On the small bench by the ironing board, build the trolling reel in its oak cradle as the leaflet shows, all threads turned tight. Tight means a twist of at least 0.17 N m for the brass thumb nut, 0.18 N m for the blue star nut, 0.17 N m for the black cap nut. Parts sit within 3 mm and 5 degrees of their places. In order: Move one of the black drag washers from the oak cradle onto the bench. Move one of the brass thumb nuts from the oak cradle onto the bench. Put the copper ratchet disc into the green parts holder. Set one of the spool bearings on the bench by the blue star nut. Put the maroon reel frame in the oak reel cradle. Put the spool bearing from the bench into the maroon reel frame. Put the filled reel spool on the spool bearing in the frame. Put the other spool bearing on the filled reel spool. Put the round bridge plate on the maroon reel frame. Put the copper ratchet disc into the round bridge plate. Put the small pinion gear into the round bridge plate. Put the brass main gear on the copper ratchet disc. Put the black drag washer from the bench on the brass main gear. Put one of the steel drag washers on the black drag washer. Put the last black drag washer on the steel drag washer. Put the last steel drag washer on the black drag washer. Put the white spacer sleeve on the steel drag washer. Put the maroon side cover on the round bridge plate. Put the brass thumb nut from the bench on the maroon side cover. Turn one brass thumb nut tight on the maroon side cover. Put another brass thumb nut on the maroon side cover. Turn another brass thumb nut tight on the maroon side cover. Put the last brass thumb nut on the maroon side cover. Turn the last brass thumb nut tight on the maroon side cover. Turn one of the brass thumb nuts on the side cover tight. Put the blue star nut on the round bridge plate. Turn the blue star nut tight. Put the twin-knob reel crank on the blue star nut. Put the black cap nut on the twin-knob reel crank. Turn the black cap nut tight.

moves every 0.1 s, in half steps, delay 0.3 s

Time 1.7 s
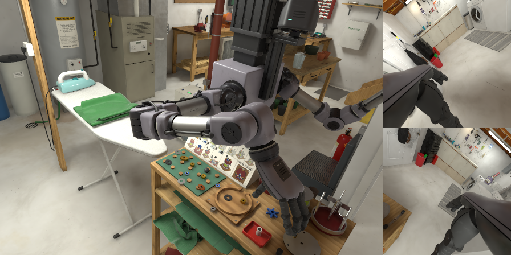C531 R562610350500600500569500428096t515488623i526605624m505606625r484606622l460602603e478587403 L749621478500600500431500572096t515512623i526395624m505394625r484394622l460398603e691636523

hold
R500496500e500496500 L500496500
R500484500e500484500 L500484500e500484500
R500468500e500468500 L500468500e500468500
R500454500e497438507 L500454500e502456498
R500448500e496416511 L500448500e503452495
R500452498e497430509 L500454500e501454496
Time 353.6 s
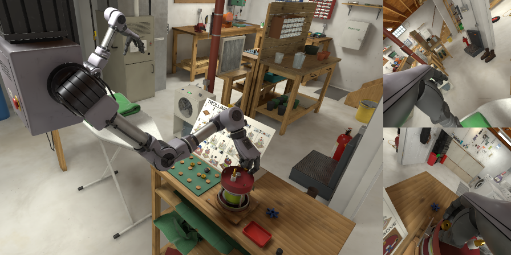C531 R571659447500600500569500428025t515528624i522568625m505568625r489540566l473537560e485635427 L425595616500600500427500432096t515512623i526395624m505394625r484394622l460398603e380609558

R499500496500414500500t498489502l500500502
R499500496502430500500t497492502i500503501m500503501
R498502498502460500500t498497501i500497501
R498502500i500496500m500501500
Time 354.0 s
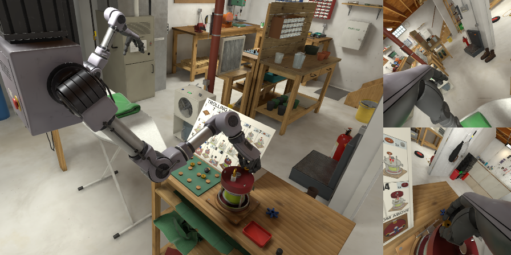C531 R571660447499600500595500470015t518534623i522563624m505566624r489540563l473537557e482641415 L425595616500600500427500432096t515512623i526395624m505394625r484394622l460398603e379609558

Ri500495500
Rt500506499i500497499m500498500
R500502500500500500500t502518495i499492497m500492497r500500498l500500498
Rt503529489i499487495m500487495r500500497
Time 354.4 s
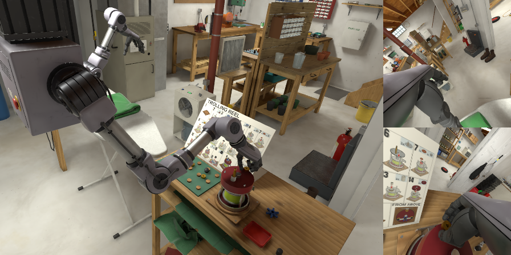C531 R571659447500600500600500502024t515528624i522564626m505569625r489540566l473537559e482642406 L425595616500600500427500432096t515512623i526395624m505394625r484394622l460398603e380609558

Rt503529488i499486495m500487495l500500497
R502500498500504500500i499486495r500500497
R502500498500524500500i499486495m500488496r500500497l500500498
R502500498500552500500m500488495l500500498
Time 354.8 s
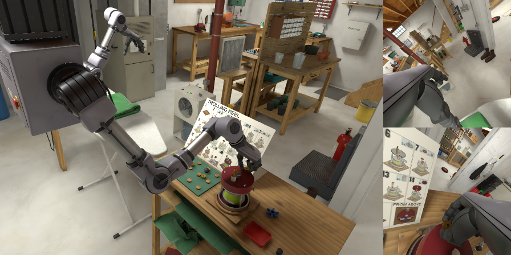C531 R570660447499600500600501503014t515533623i522560624m505564624r489540564l473537558e482642406 L425595616500600500427500432096t515512623i526395624m505394625r484394622l460398603e380609558

R502502498500578500500t504526489i499487495r500500497l500500498
R502502498498592500500t506525490i499488496l500500498
R500502498498586500500t506524490i499489496m500488495r500501497l500501498
R499502496496570501500t504521491i499492497l500501498
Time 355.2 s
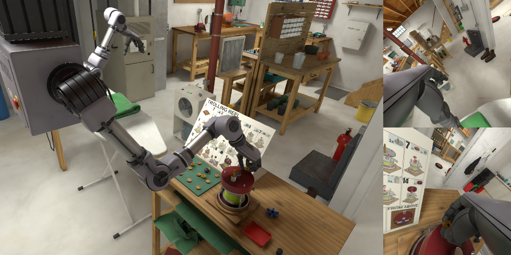C531 R571660447499600500599501485013t513534623i522559624m505565624r489540561l473537555e482641410 L425595616500600500427500432096t515512623i526395624m505394625r484394622l460398603e380609558

R497502494496542501500t503521492m500486495r500501498l500501498
R495504495498516500500t500517493i500497499m500486495r500501498
Rt500515494i500496499m500489497r500501499l500501499
Rr500501499
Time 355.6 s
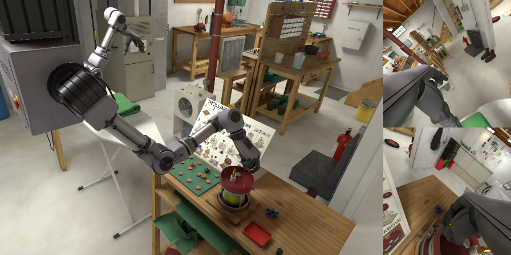C531 R572659447500600501574500433005t517538622i521552622m505565624r488541558l473538553e485636426 L425595616500600500427500432096t515512623i526395624m505394625r484394622l460398603e380609558

Rt500513495i500497499m500490497
Rt499507497i500501500m500493498r500500502l500500501
Rt498495501i501509502m500498500r500498506l500499505
Rt497487503i501514503m500502501r500499507l500498507
Rt496486503i501513502m500503501l500499507
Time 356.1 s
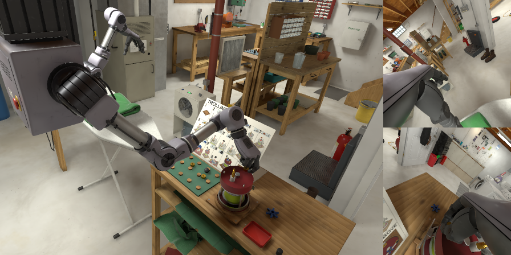C531 R572659447501600500569499428002t518541622i521552623m505564624r488543556l472539551e485635427 L425595616500600500427500432096t515512623i526395624m505394625r484394622l460398603e380609558

Rt495486502r500499505
Rt496492500
Rt497493500r500499503
hold
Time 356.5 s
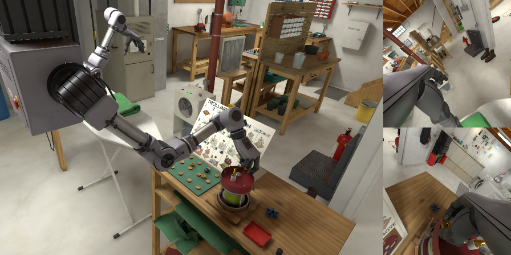C531 R571659447500600500569500428022t516529624i522566625m505567625r489541563l473538559e485635427 L425595616500600500427500432096t515512623i526395624m505394625r484394622l460398603e380609558

Rt499498501
Rt501504500i500499500m500498500
Rt502510499i500497500m500496499r500500498l500500498
Rt503514497i500495499m500494498r500500497
R500502500500496500500t502502500i500501500m500501500r500500501l500499500
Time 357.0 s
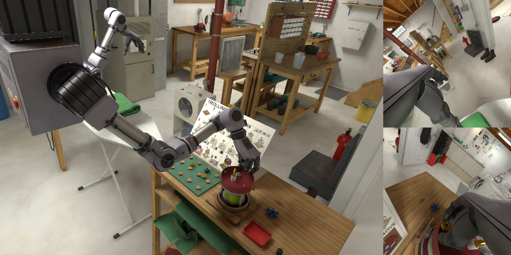C531 R571659447500600500569500428029t513523624i522567625m505567625r489540566l473538560e485635427 L425595616500600500427500432096t515512623i526395624m505394625r484394622l460398603e380609558

R500502500500476500500t501496501r500500502
R500502500500450500500t500494501m500503501r500500502l500500501
R498502500500422500500t500495501
R498502500500406500500
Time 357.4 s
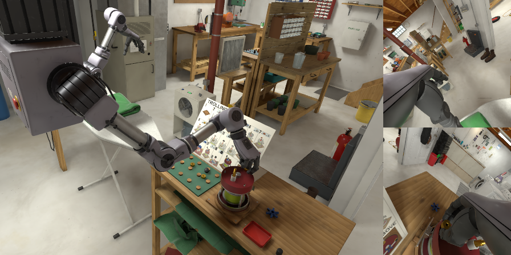C531 R571660447500600500570500428018t515532623i522564625m505565625r489540564l473538558e485636427 L425595616500600500427500432096t515512623i526395624m505394625r484394622l460398603e380609558

R498502498500412500500t499496501
R498502498500430500500t499500500i500499500m500498500
R496504501502460500500t499505500i500496500m500494500
R498504500502484500500t499506500
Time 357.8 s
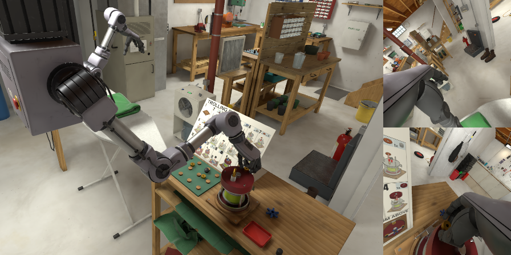C531 R571659447500600500595500470025t516527624i522567625m505567625r489540566l473538559e482641415 L425595616500600500427500432096t515512623i526395624m505394625r484394622l460398603e380609558

Ri500496500m500494500
Rt500506499i500496500m500500499
Rt500506498i500499499m500496498
Rt501515495i500495498m500492496r500500497l500500498
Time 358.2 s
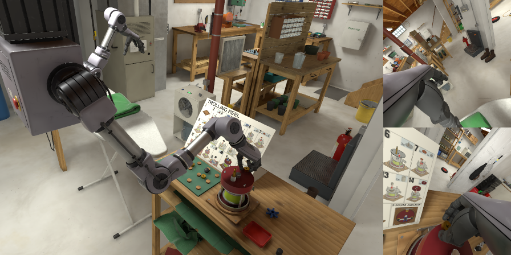C531 R571659447500600500600500503021t515528625i522564625m505564626r489540566l473538559e482642405 L425595616500600500427500432096t515512623i526395624m505394625r484394622l460398603e380609558

Rt502522492i499492497m500487495
R500502500500504500500t502525491i499490497m500486494r500500497l500500497
R500502500500526500500t502525490i499490497m500485494r500500497
R502502498500552500500r500500497l500500498
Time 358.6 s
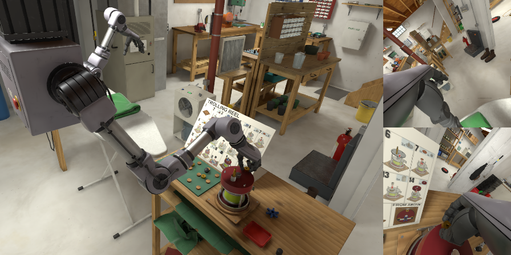C531 R571659447500600500600500503015t515532624i522561624m505563625r489540565l473538558e482642405 L425595616500600500427500432096t515512623i526395624m505394625r484394622l460398603e380609558

R502502498500578500500t503521492i499493497m500487494r500500497l500500498
R500502498498594502500t504523491r500500497l500500498
R500504498498588502500t506522492i500495498m500487495l500501498
R497504496498570500500t507520493i500496499r500501497l500501498
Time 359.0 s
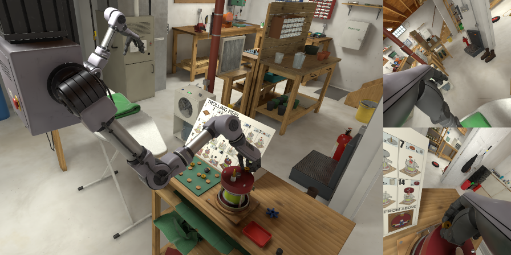C531 R571659447500600501598500479013t513532624i521558624m505563625r489540561l473538556e482642410 L425595616500600500427500432096t515512623i526395624m505394625r484394622l460398603e380609558

R495504495498542500500
Rl500501498
R495506495498504502500t501515495r500501499
hold
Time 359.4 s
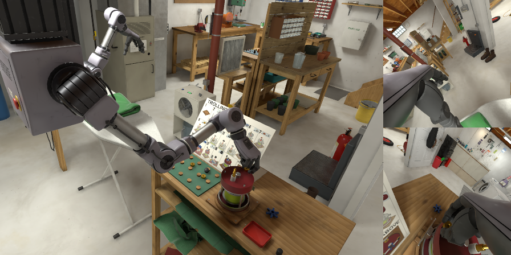C531 R572659447501600501572500430011t515535623i521557623m505564626r488541558l473539553e485636425 L425595616500600500427500432096t515512623i526395624m505394625r484394622l460398603e380609558

hold
Rt500510497i500499500m500490497r500501499l500501499
Rt500504499i500499500m500497499r500501500l500501500
Rt500500499i500501500m500501500r500499500l500500501
Rt500500499r500499501l500499501
Rt500499500i500501500m500501500
Ri500501500
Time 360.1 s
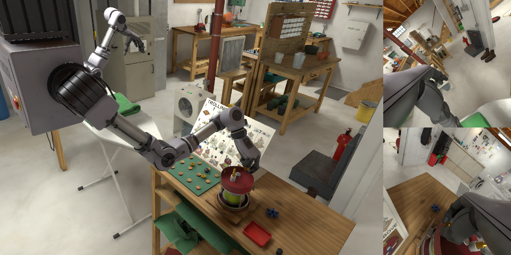C531 R572659447500600500569500428010t517535623i521556623m505564626r488543556l472540551e485635427 L425595616500600500427500432096t515512623i526395624m505394625r484394622l460398603e380609558

Rt500497500i500503500m500503500
R495504497i500504500m500504500
Rt499497500
hold
Rt499500500
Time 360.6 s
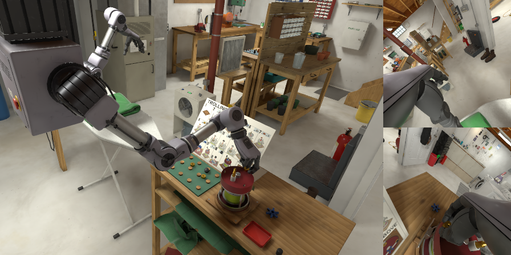C531 R572659447500600500569500428014t517533623i522559624m505567625r488542557l472539552e485635427 L425595616500600500427500432096t515512623i526395624m505394625r484394622l460398603e380609558

Rt500501500
Ri500498499
hold
Rm500501501
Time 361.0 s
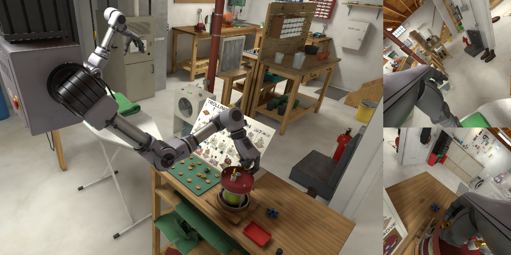C531 R571659447500600500569500428020t517531623i522563624m505569625r488542557l472539552e485635427 L425595616500600500427500432096t515512623i526395624m505394625r484394622l460398603e380609558

R498502498500498500500i500497499
R498502500500480500500
R498502500500458500500i500496499
R498502498500434500500
R498502500502420502500m500502501
R498502500502412502500i500496499
R498502500502414500500
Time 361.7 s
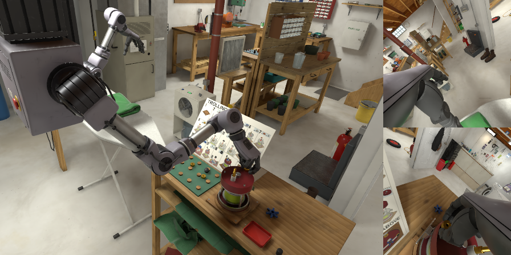C531 R571659447500600499582500443019t517531623i522562623m505569625r488542557l472539552e484637424 L425595616500600500427500432096t515512623i526395624m505394625r484394622l460398603e380609558

R498502498502424500500t500501499
R498502498502442500500t498497500i500505502m500499500r500498509l501498508
R500502498500466500500t497497501i501507502m500493499
Rt497496501
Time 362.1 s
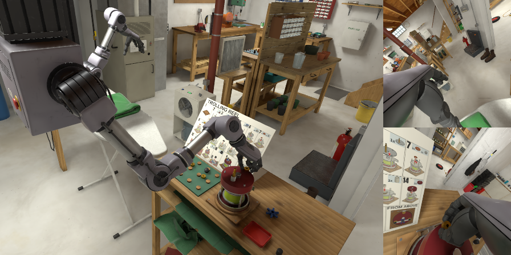C531 R571659447500600499600500499019t517531624i522560623m505570626r488542557l472539552e482642408 L425595616500600500427500432096t515512623i526395624m505394625r484394622l460398603e380609558

Rm500494500
R500502498m500495500
Rt500510498i500495499m500495498r500501499l500500499
Rt501522493i499489497m500490494r500500497l500500497
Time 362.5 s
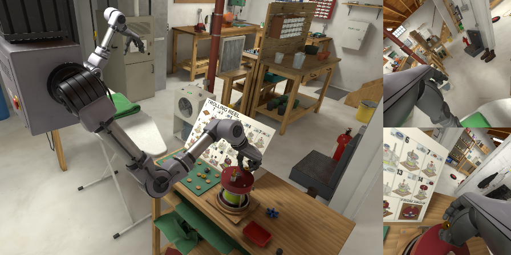C531 R571659447500600499598500520021t516529624i522567625m505564625r489540565l473537560e483641400 L425595616500600500427500432096t515512623i526395624m505394625r484394622l460398603e380609558

Rt503531488i499485496m500485492
R500502500500504500500r500500497
R502500500500522500500m500481492r500500497l500500498
R502502500500544500500l500500498
